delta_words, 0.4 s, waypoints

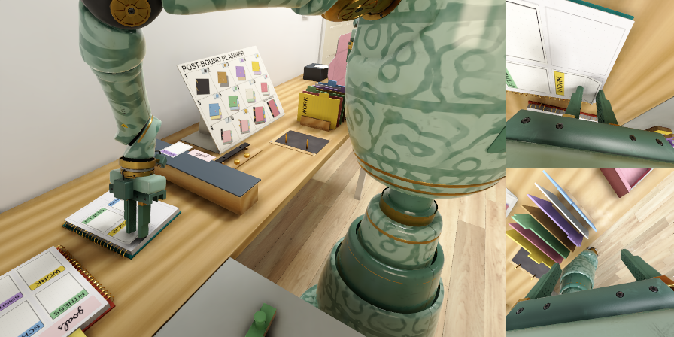R 396 234 1070, 0 100 0, 91 0 42, 110. L -248 420 433, -11 93 -34, 89 -6 -44, 25. Base. Camera 1232, -1 53 85, 100 1 0

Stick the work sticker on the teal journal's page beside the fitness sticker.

R left 1 L right 7 down 3 near 4 tipaway 0 open 11 B500500500
